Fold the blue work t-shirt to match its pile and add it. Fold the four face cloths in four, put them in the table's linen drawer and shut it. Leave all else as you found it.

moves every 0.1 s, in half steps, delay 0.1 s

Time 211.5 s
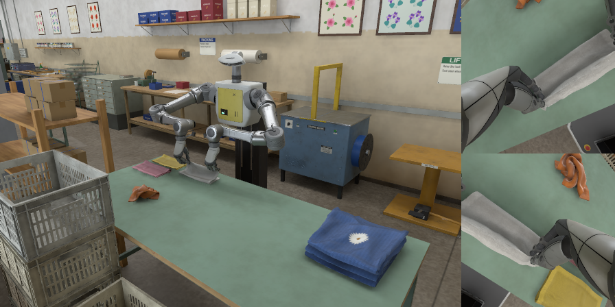C520 R429684726533584543450555433000t517540635i526554636m505554635r489552632e374621795 L474684697533584544550445567000t518452634i524437635m506451634r489448631e557629666

R512512516503498497500t505535484 L516514521t503471485
R509510516503500497500t505535484 L511512519t503471485
R508506512t505535484 L509508513502500499500t503471485
R504504507t505535484 L505504509t503471485
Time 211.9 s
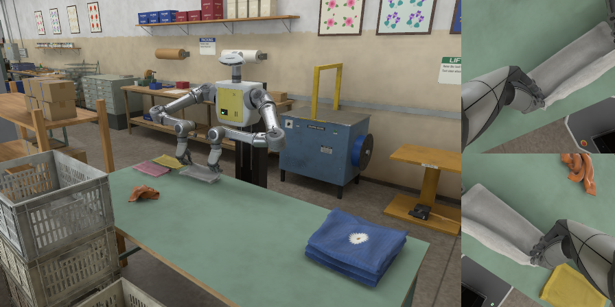C520 R431687729534582545451557434000t517540635i526554636m505554635r489552632e375623797 L477687701534582546549443566000t518452634i524437635m506451634r489448631e559631667

Rt505535484 Lt503471485
R500500503t505535484 Lt503471485
Rt505535484 Lt503471485
Rt505535484 Lt503471485
Rt505535484 Lt503471485
R501500502t505535484 L500500503t503471485
R500504500501498502500t505535484 L498504501t503471485
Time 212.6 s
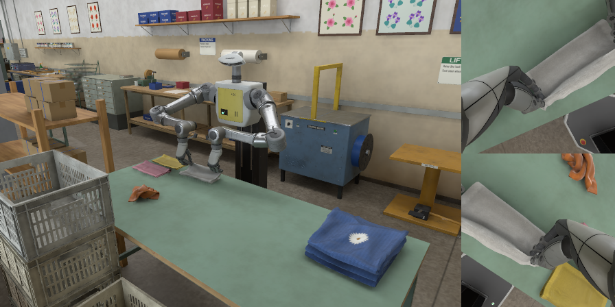C520 R431687729534582545451557434000t517540635i526554636m505554635r489552632e375624797 L478688701534582546548443566000t518452634i524437635m506451634r489448631e559632668

R499512498t505535484 L499510498t503471485
R496516498t505535484 L497516497t503471485
R495520497t505535484 L496518498t503471485
R495518494t505535484 L496518498t503471485
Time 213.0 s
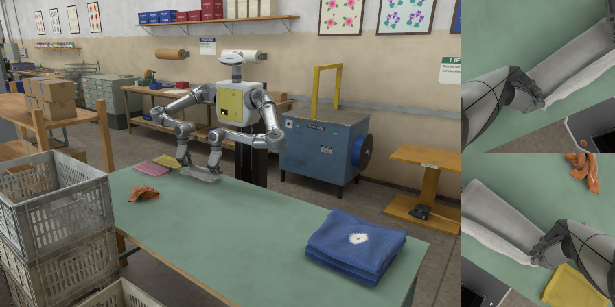C520 R431690729533582546451557434000t517540635i526554636m505554635r489552632e375625796 L477690700534582546548443566000t518452634i524437635m506451634r489448631e559633668

R495518494t505535484 L495516497t503471485
R493516492t505535484 L495516494t503471485
R491516492t505535484 L493514492t503471485
R491514492t505535484 L492514491t503471485
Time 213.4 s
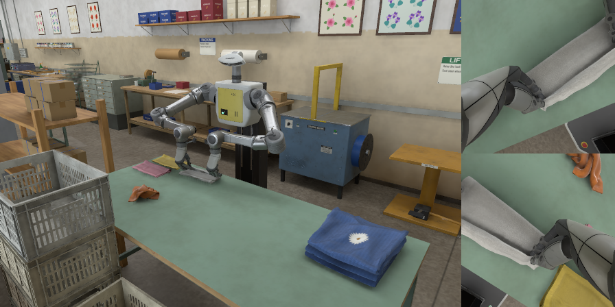C520 R429694727534582546452557434000t517540635i526554636m505554635r489552632e376627796 L476694699534582546548443566000t518452634i524437635m506451634r489448631e558635669

R492510494t505535484 L492510494t503471485
R496504495t505535484 L495506497t503471485
R499500498t505535484 Lt503471485
Rt505535484 Lt503471485
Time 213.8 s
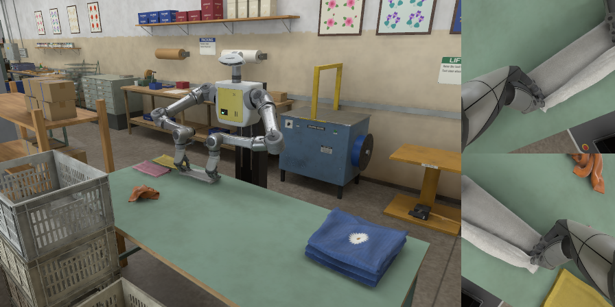C520 R428696725534582546452557434000t517540635i526554636m505554635r489552632e377628795 L474696698534582546548443566000t518452634i524437635m506451634r489448631e557636669

Rt505535484 Lt503471485
Rt505535484 Lt503471485
Rt505535484 Lt503471485
R498498501t505535484 L500496500t503471485
R497494500t505535484 L499492498t503471485
R496488495t505535484 L495488494t503471485
R493482492t505535484 L492484491500498500500t503471485
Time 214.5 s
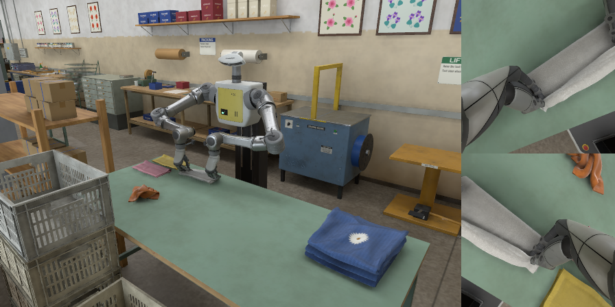C520 R427695725534582546452557434000t517540635i526554636m505554635r489552632e377627795 L474695697534582546548443566000t518452634i524437635m506451634r489448631e557635669

R491478489t505535484 L488478486t503471485
R488474486t505535484 L485472483t503471485
R485470483t505535484 L483470480t503471485
R483470480t505535484e497474484 L482470476t503471485
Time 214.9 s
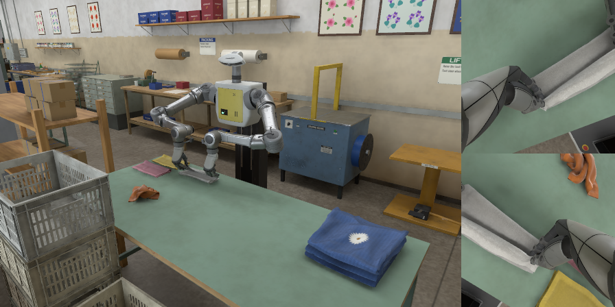C520 R425691722534582546452557434000t517540635i526554636m505554635r489552632e376625794 L471691694534582546548443566000t518452634i524437635m506451634r489448631e555633668

R482472479t505535484 L480470475t503471485
R480472477t505535484 L480472475t503471485
R482474476t505535484 L479474473t503471485
R480472475498500501500t505535484 L478474472498500501500t503471485
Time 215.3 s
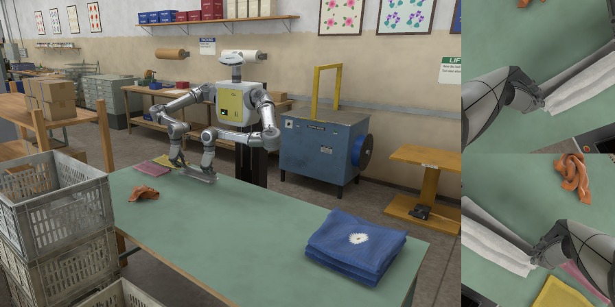C520 R421686717534582546452557434000t517540635i526554636m505554635r489552632e376620791 L467685688534582546548443566000t518452634i524437635m506451634r489448631e552629666

R479474473497500503500t505535484 L477474467497500503500t503471485
R479476473t505535484 L477474467495500504500t503471485
R478476472495500504500t505535484 L477476467495500504500t503471485
R479478473t505535484 L478478469495500504500t503471485
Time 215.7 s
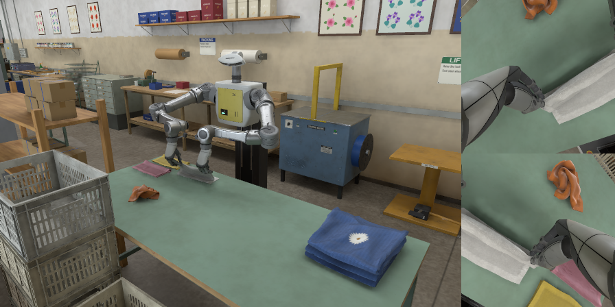C520 R417681711533583545451556433000t517540635i526554636m505554635r489552632e376617788 L462681681532583545549445567000t518452634i524437635m506451634r489448631e549626665

R479482473496500501500t505535484 L479482470t503471485
R482490476496500501500t505535484 L479490473t503471485
R484502482t505535484 L482502479498500501500t503471485
R488514489t505535484 L489512488t503471485
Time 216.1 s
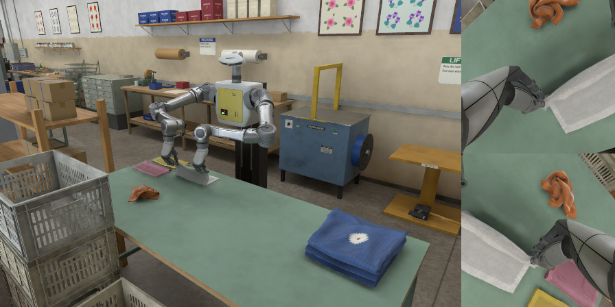C520 R413678705531585543450553432000t517540635i526555636m505554635r489552632e377614786 L458678675531584544550446568000t518452634i524437635m506451634r489448631e545624664

R500516503502500499500t505535484 L502516506500500500500t503471485
R512514516t505535484 L514514522502500499500t503471485
R522512528503500497500t505535484 L525512534503500497500t503471485
R526510536505500496500t505535484 L530510540505500496500t503471485e514504501
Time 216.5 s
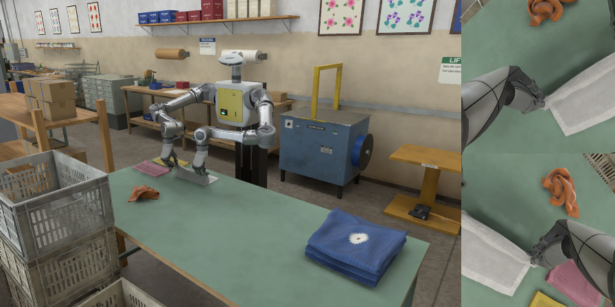C520 R413681706532584544451554432000t517540635i526555636m505554635r489552632e378616785 L459681676532584544549446568000t518452634i524437635m506451634r489448631e545626664

R527510537505500496500t505535484 L530510543505500496500t503471485
R524512537t505535484 L527512540503500497500t503471485
R525516534503500500500t505535484e496508514 L527516537t503471485
R523520533t505535484 L526520536t503471485
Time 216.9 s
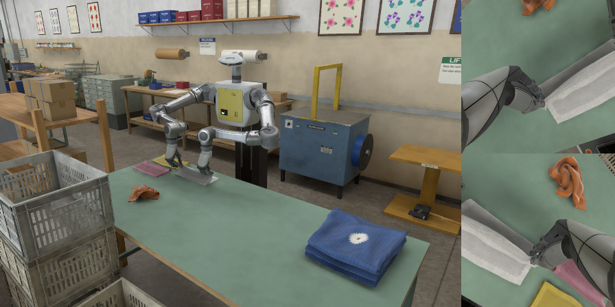C520 R418684713534582546452557433000t517540635i526554636m505554635r489552632e377619789 L464684684533582546548443566000t518452634i524437635m506451634r489448631e549627665

R524524530502500499500t505535484 L523524533t503471485
R518528527t505535484 L518528527t503471485
R511530519t505535484 L514530519502500499500t503471485
R508530512t505535484 L509530513t503471485
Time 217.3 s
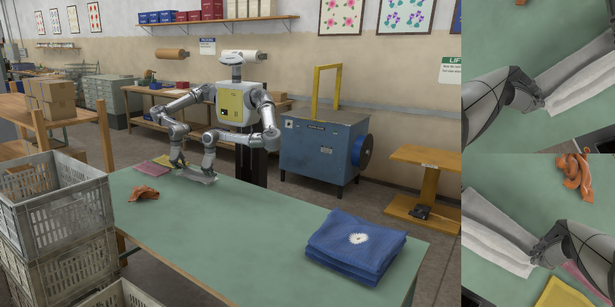C520 R422689719534582546452557434000t517540635i526554636m505554635r489552632e376622791 L469689690533582546548443566000t518452634i524437635m506451634r489448631e553630666

R505526506t505535484 L507526508t503471485
R503522503t505535484 L504522505t503471485
R500516503t505535484 L503514503t503471485
R500510503t505535484 L500510503t503471485
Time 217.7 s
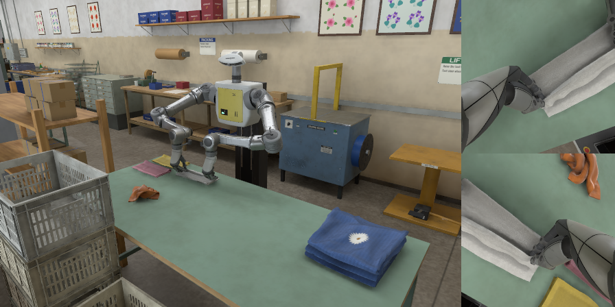C520 R423694719534582547452558434000t517540635i526554636m505554635r489552632e377625792 L470694691534582547548442566000t518452634i524437635m506451634r489448631e554634668

Rt505535484 Lt503471485
Rt505535484 Lt503471485
R501498502t505535484 Lt503471485
Rt505535484 Lt503471485
Rt505535484 Lt503471485
Rt504535484 Lt503472486
R501498504t503525489i496489495m501497497r500505500 L503498503498500501500t501483491i499511495m500500498r500494501
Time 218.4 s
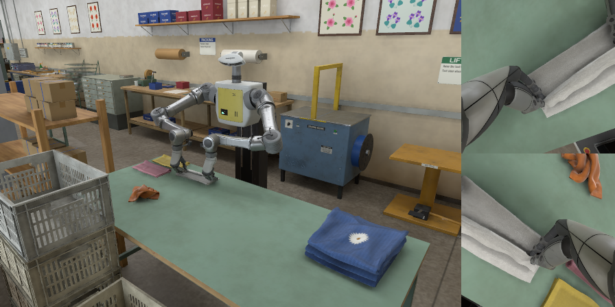C520 R423696719534582547452558434000t517540635i526554636m505554635r489552632e378626792 L470696691534582547548442566000t518452634i524437635m506451634r489448631e554634668

R504496507498500501500t500504497i499506500m501510500r500510500 L505496506t499503498i500499499m501487501r500489500
R508494509497500503500t498489499i500516500m501516500r500520500 L508494509496500501500t497517501i500490500m501477502r500476502
R511492512495500504500t498486500i500517500m500513500r500514500 L509494513496500501500t496522502i500489501m500479503r500483500
R512492514t498485500i499515499m500512500r500509499 L510492515495500504500i500491501m500488501r500490499
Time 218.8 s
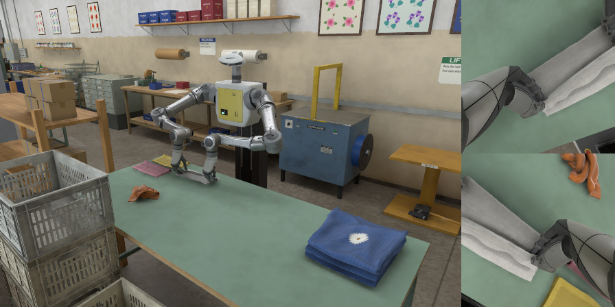C520 R424695720533583545451556433013t516536634i525565636m506566635r489567632e377626793 L471695692533583545549444567013t517461634i525432635m507434635r489430633e555634668

R510492515497500503500t499494500i499506499m500506500r500505500 L510492515495500504500t499507500m500495500
R510492515494500502500t500499500 L510492515495500504500i500498500
R510492515494500502500i500499500 L511492512496500501500
R510490515495500504500 L510490515496500501500
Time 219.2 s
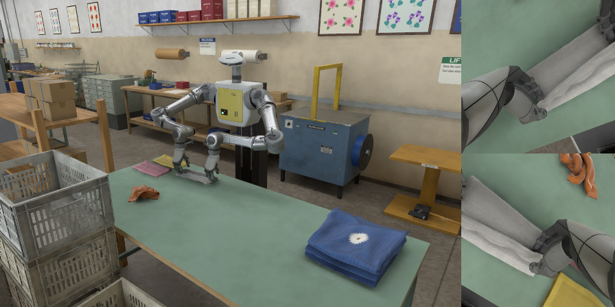C520 R426694723531585542450553431031t515527634i524574635m506574635r489574631e377626795 L473694695531585543550447569031t515473634i525425636m507426636r489426631e557635669

R511490512497500503500 L509490513495500504500i500501500
R508492509497500503500 L508492512
R507494508 L505494506498500501500
R501490507497500503500 L504490502496502501500
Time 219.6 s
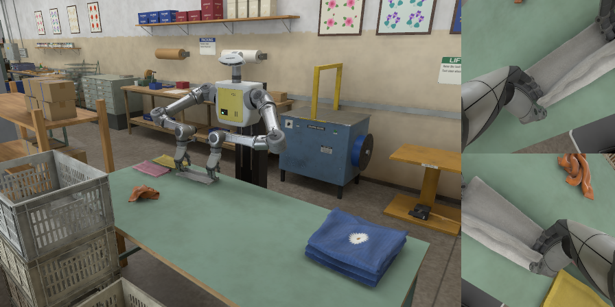C520 R428692725529587540449550430030t515527634i524574635m506574635r489574632e376627796 L474693697529587541551450570031t515473634i525426636m507426636r489426631e559635669

R497482505495502504500 L506482500494502502500
R491468508490504506500 L510466496490502506500
R488454511485504510500e483476517 L513454491486504512500
R481446514484504512500 L515446487485506513500
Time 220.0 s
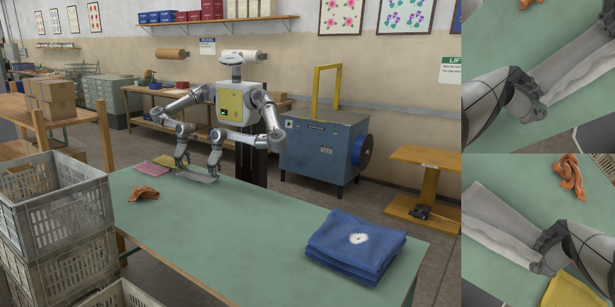C520 R427688725527590535446544429030t515527634i524574635m506574635r489574632e375625798 L476688695527590535554456572031t515473634i525426636m507426636r489426631e561633669

R476444513485504513500 L514444482484506512500
R468448509485504513500 L510446475484504512500
R461452505485504513500 L506450468484504512500
R455454500485504510500 L501454462486504512500
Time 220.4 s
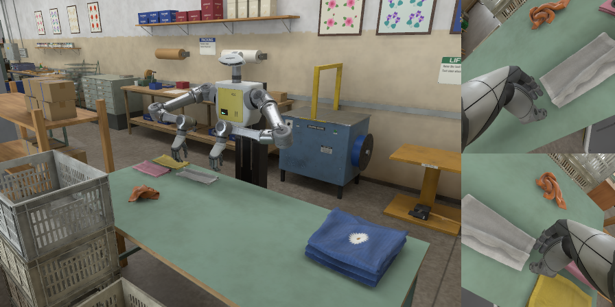C520 R421678727519595524440531426030t515527634i524574635m506574635r489574632e371620803 L478677690519595524560470574031t515473634i525426636m507426636r489426631e567627667

R451456495488504511500 L494456457488504511500
R444460491489504509500 L491460450489504509500e515464492
R438464487489504509500 L487464445488504508500e512468492
R439468485491502508500 L484470445491502508500e506476495
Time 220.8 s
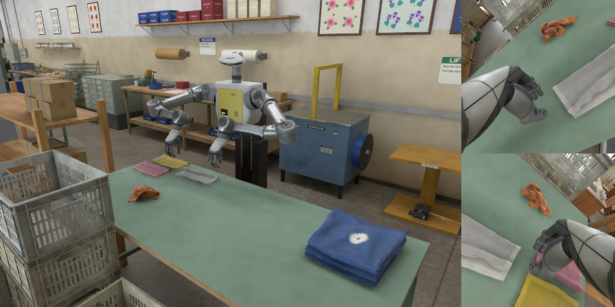C520 R410669725513598515436520426030t515527634i524574635m506574635r489574632e368614809 L476669680513598515564480574031t515473634i525426636m507426636r489426631e572621666

R446476487492502507500 L485476449492500507500e502482496
R460484490 L488484462495500504500
R473492494497500503500 L493490477
R487496498 L496494490498500501500
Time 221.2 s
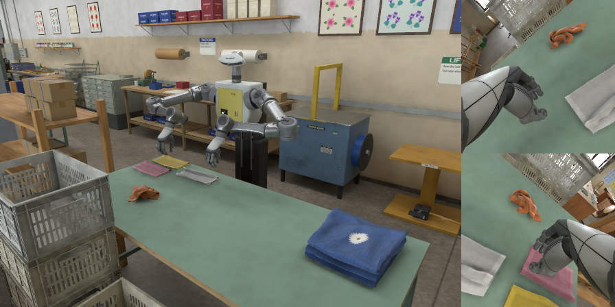C520 R399665722510599511435514426030t515527634i524574635m506574635r489574632e366610813 L473665671509599511565486575031t515473634i525426636m507426636r489426631e573616665

hold
hold
hold
R510500502498498501500t500501500i500501500m500501500r500499500 L499502508498500501500t500497500i500502500m500501500r500502500
R518504503497496503500t500506499i500499500m500499500 L497506518495500504500t501493499i500504499m500503499
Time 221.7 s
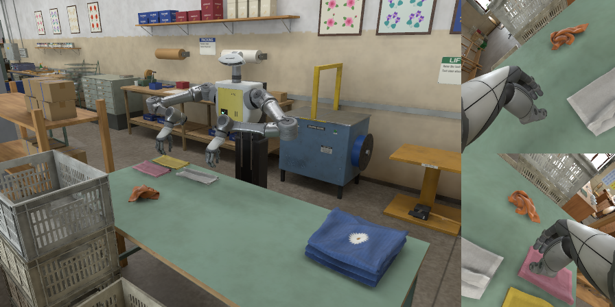C520 R398665721509599510435514425030t515527634i524574635m506574635r489574632e366610813 L473665669509599511565486575031t515473634i525426636m507426636r489426631e573616665

R534512502494492505500t500501500i500500501 L494514532492502507500t500498500i500502500m500501500
R548520500491488508500t500502499i500499500m500500501 L491522545491502508500t500501500m500501500
R558530500488484508500t500507499i500496499m500498500e514536482 L489530557491502508500i500499500
R561536500488484508500t500499500i500499500m500499500e514540485 L486536560489502509500
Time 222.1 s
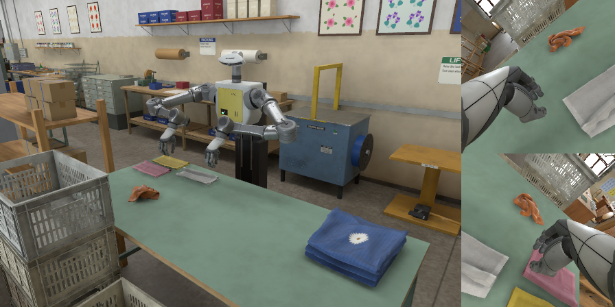C520 R404667721505600507439508421027t515530634i524573636m506573635r489573632e367614812 L471668675505600506566492575025t515469634i525429635m507427635r489427631e572621666

R561542500490484506500 L485540559491502508500
R560542498491484505500 L485544556492502507500
R557546498493484504500 L484546551494504505500
R553548496496486501500 L486548547495504504500
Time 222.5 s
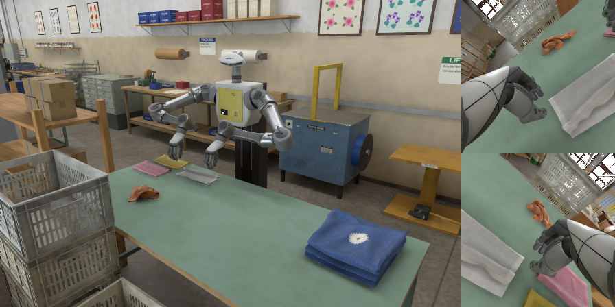C520 R416676720499600500448500415026t515530634i525572636m506572635r489573632e370623809 L468676686500600500567501574027t515471634i525428635m507428635r489428631e567634670

R551552498497486500500 L484552546498504501500e476544521
R547552496499486498500 L484554543500504500500e477538520
R534552499500490500500 L488552529
R518548500e514526495 L495548518500502500500
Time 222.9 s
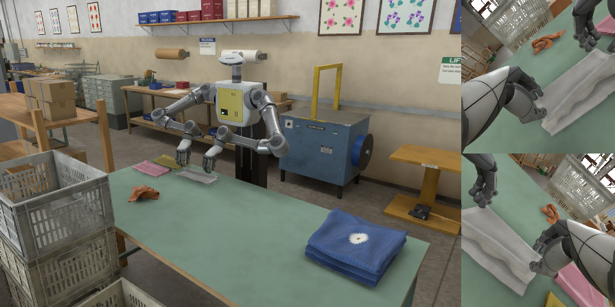C520 R427686719499600498457497410027t515529634i525572636m506572635r489573632e375632806 L465686695498600498569503572027t515471634i525428635m507428635r489428631e563643675

R507538502 L499538508
R504524502 L500524506
R501510502 L501510502
hold
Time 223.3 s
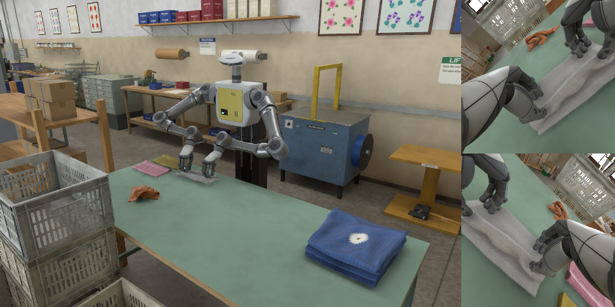C520 R429694719499600498459498409027t515529634i525572636m506572635r489573632e377636806 L464694697498600498570503572027t515471634i525428635m507428635r489428631e563648678

hold
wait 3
L500498500
hold
hold
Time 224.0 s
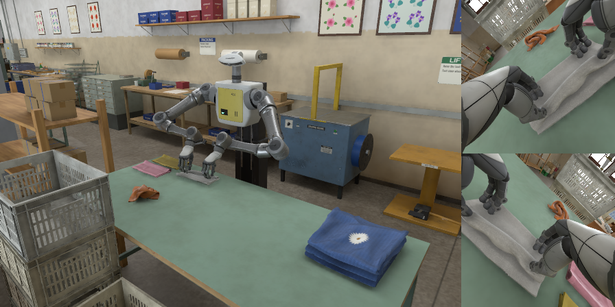C520 R429695719499600498459498409027t515529634i525572636m506572635r489573632e378637806 L464695697498600498570503572027t515471634i525428635m507428635r489428631e563648678

hold
R501502502 L500502503
R501510502 L500508503
R501514502 L501514502
R500514503 L500514500
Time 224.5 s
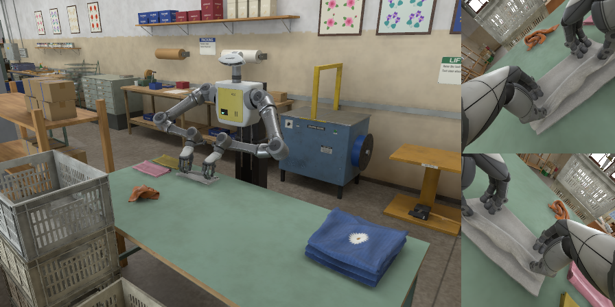C520 R429696719499600498459498409027t515529634i525572636m506572635r489573632e378637806 L464696697498600498570503572027t515471634i525428635m507428635r489428631e563649678

R500512503 L500514500
R501510502 L500512500
R500506500t500499501 L500508500
R500502500t500498501 L500504500
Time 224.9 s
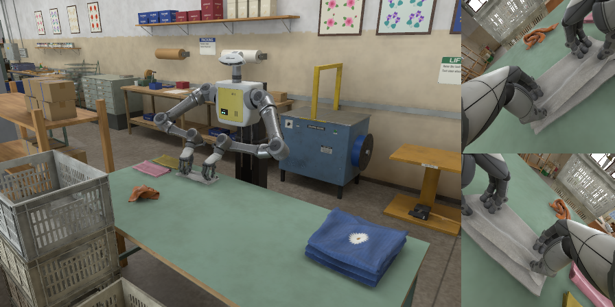C520 R429698719499600498459497409026t515530634i525573636m506572635r489573632e378638806 L464698697498600498570503572027t515471634i525428635m507428635r489428631e563649679

hold
L500504500
Rt500498501i501500500 L501502502
R501500502t500497501 Lt500498500i500500501
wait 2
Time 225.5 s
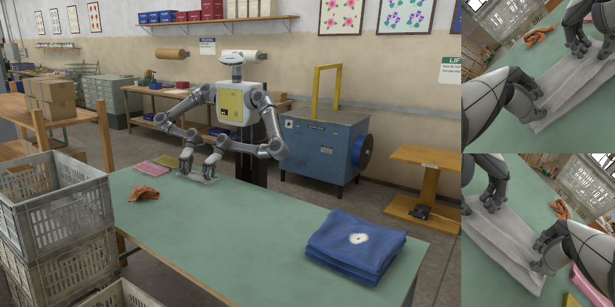C520 R429698719499600498459498409026t515530634i525572636m506572635r489573632e378638806 L464697697498600498570502572027t515471634i525428635m507428635r489428631e563649679

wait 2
R501502504t499494500i500503499m500503500r500502500 Lt500502500i500496499m500496500r500497500
R504502507t498490499i499507499m500506500r500506500 L503504503t499506500i500492499m500492500r500493500
R505502509t498486499i499511499m500509500r500509500 L504504505t498511500i500487499m499487500r500490500
R505500509t497483499i500511500m500512500r500510500 L505502506t498513500i501487499m499487499r500492500
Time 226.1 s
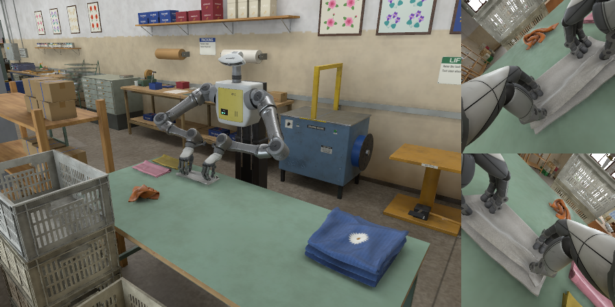C520 R429698719499600498459498409030t515527634i525574635m506573635r489574632e378639807 L464697697498600498570502572029t515472634i525427635m507426635r489426631e563649679

R504500510t498485499i500510501m500512500r500507500 L507502508t498513501i501490500m500490500
R504502510t498488500m500509500 L507502508t498512500
R504502510t499493500i500501500m500505500 L507504508i500502501
R504502510t500505501i500496500m500499500r500498500 L508504506t500497500i499502500r500501500
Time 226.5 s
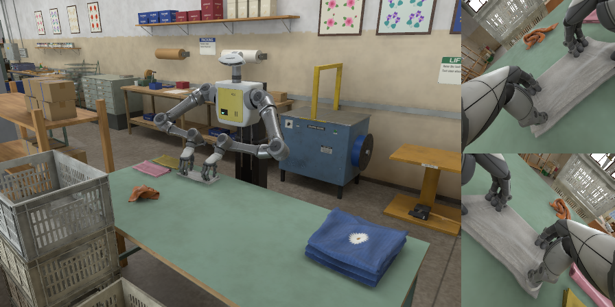C520 R430698721499600498459497409061t512511633i525587635m506588635r489585632e378639808 L465698698498600498570503572053t513481634i525412635m506412635r489416631e564650679

R502502509t501519499i500490499m500493500r500496500 L508504506t501487499i499506500m500503500
R502504506t502530496i499485498m500490499 Lt502478496i499510499m500506499
Rt502529494i499485497m500490498r500496500 Lt502475494i499513499m500508499
Rt500514497i499491499m500492499r500494500 Lt501486497i500508499r500502500
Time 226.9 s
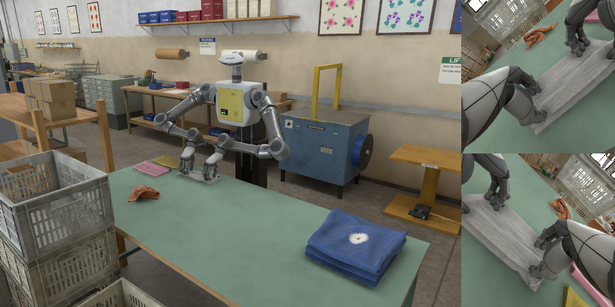C520 R431698722499600498458498409046t514521633i525581635m506585635r489583632e379640808 L466698699498600498570503572045t514475633i525416635m506412635r489417631e565650680

Rt498500501m500494501r500492500 Lt499498501i500503500m500504500r500505500
R500498503t498493503i500500501r500492500 Lt498505502r500506500
Rt498493502m500497500r500493500 Lt498506503i500499501m500502501r500505500
Rt498494502i501500501m500497500r500495500 Lt498506503r500503500
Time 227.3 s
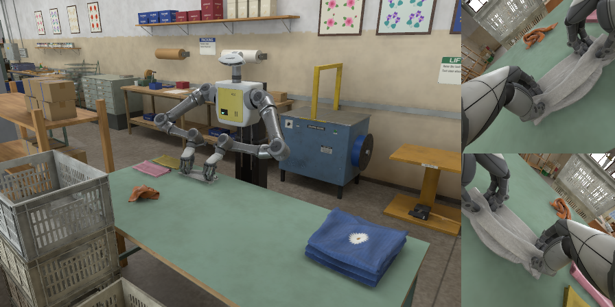C520 R431698722499600498459497409019t517538631i524570634m506575635r489574632e379640808 L466698699498600498570503572021t517459631i524424634m506419634r489422631e565650680

Rt499495501i501501501 Lt498506502r500502500
Rt499495502r500498500 Lm500502500r500502500
Rr500498500 Lr500502500
Lt499504501m500501500
Rr500498500 Lt499504501
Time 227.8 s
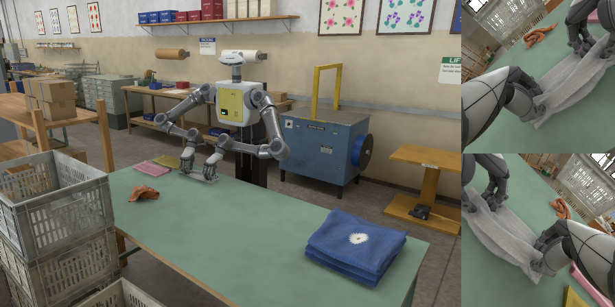C520 R430698722499600498459497409024t516532633i525570635m507573635r489568632e379640808 L466698699498600498570503572025t516464633i524424635m507421635r489426631e565650680

R501500502 Lt499502501m500501500
R501494502i500501501r500501500 L503496503t500498500i500502500m500502500
R501486502t499496501i500502501m500500501r500505500 L503488503t500494498i500505499m500503499
R500472503i500503501m500501501r500507500 L501474502t500494499m500503499r500501500
R500460503499502498500i500502500m500501500 L501460502t499498500i500502500
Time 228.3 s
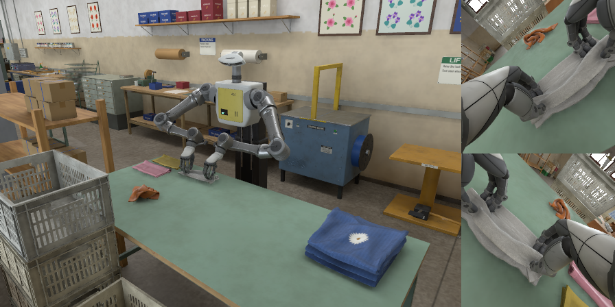C520 R431696722499600498459498409027t515529634i525572635m507573635r489570632e378639808 L466696699498600498570503572019t517461632i524427635m507423635r489426631e565650679

R497452503500504500500t500499500 L503454500t499502501i500499500r500502500
R494452505500504500500e488472492 L505454496502498499500t499504501r500502500
R487452506500506500500 L508454491i500499500m500500501
R478456511502508499500 L512454487502498499500t499503501i500499501e503468479
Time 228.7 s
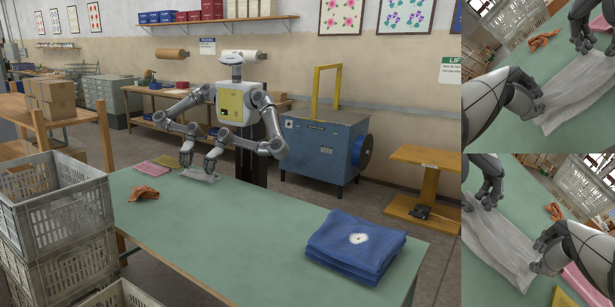C520 R429687722499600498456497410029t515528634i525573635m507573635r489574632e376635807 L466688698498600499569502572020t517462633i524427634m507424634r489429631e564647677

R471458515503510500500 L517458480502496499500t498510501m500502501r500497500e511464479
R468462518503510500500 L520460477
R478478511 L514476485
R492490507500502500500
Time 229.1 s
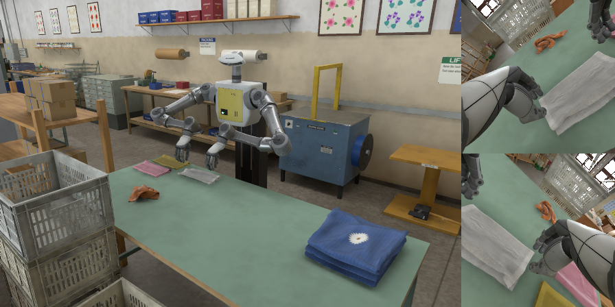C520 R423679725500600499450499413030t515528634i525573635m507573635r489574632e373629810 L470679694499600500568501573029t515471634i524426635m507426635r489426631e566640674

hold
R501500502
hold
R500498503 L501498502
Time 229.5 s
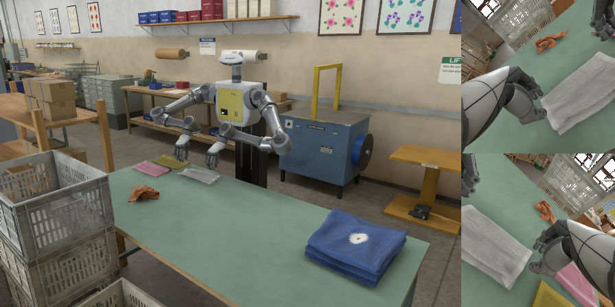C520 R423679725500600499450499413030t515528634i525573635m507573635r489574632e372629810 L470679693499600500568501573030t515472634i524426635m507426635r489426631e567640673

R496494501 L499496498
R490492495 L493492492
R480488486500502500500 L483488483500498500500
R469482480 L472482471
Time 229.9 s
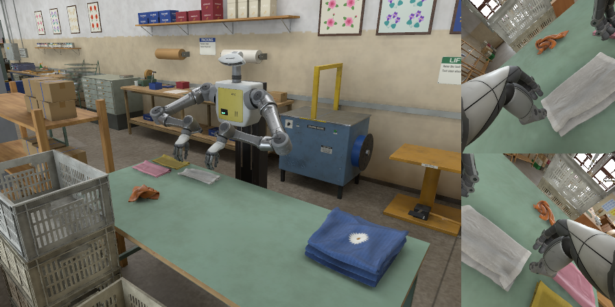C520 R422678724499600499450499413030t515528634i525573635m507573635r489574632e372628811 L469679692499600500568501573030t515472634i524426635m507426635r489426631e567639673

R455476470500502500500 L459476459500498500500
R441474464500502500500 L450470448500496500500
R433472457e486458496 L444470442e455470479
R431474454500502500500e488458492 L440472441
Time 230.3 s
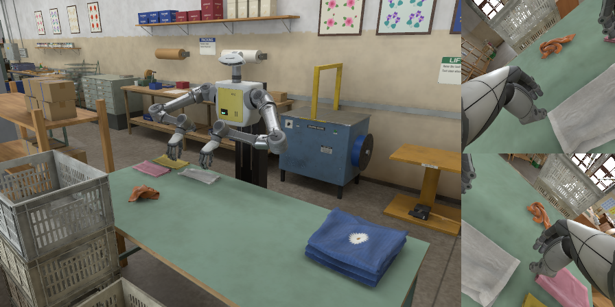C520 R412674718500600500449500414030t515528634i525573635m507573635r489574632e370623810 L460674683500600500566500575030t515472634i524426635m507426635r489426631e561636670

R430478450e491466492 L437478438500500500500
R430484450e497476487 L436482439
R430490450e498480486 L436488439
R430494450 L436494442
